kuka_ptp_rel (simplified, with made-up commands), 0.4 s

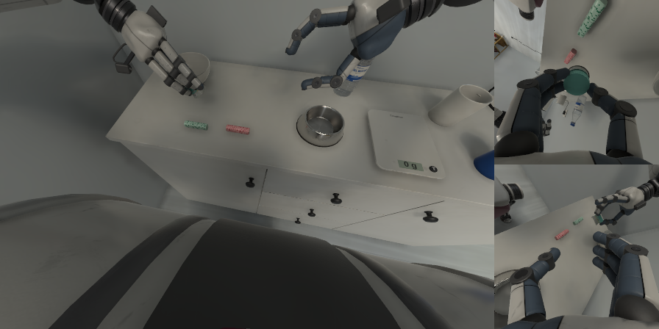R joints 134 42 73 99 154 55 147, 580 -29 209, -17 80 -58, 44 59 68, 51, tips 0 -36 145, 23 33 146, 0 33 146, -23 33 146. L joints 137 64 66 103 -45 -65 -123, 583 222 139, -1 -64 -76, 87 38 -32, 30, tips 0 24 144, 23 -19 146, 0 -24 146, -23 -78 145. Torso joints 93. Camera 243 13 405, 45 9 -89, 20 -98 0

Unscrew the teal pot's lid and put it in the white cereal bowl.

R: PTP_REL {A1 -26.56, A2 6.95, A3 21.39, A4 3.82, A5 5.66, A6 -9.12, A7 -4.15}
R: GRIP(51.8)
L: PTP_REL {A1 -10.88, A2 0.76, A3 7.71, A4 -1.00, A5 20.54, A6 8.21, A7 -14.43}
L: GRIP(14.8)
